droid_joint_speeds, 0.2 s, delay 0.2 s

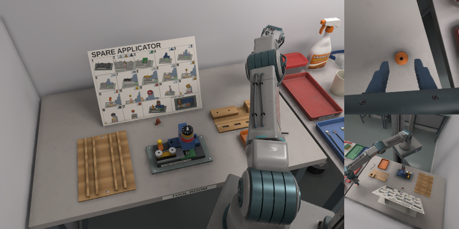R joints 72 75 -24 38 29 61 -24, 213 -735 849, 7 -15 -99, -91 -42 0, 42. Torso joints 538. Base. Camera 102 371 1677, 31 -62 -72, -90 -43 -2

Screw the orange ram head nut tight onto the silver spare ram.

[0.02, 0.10, 0.01, -0.11, 0.00, 0.01, 0.03, 0.62, 0.000, 0.000, 0.000, 0.00]
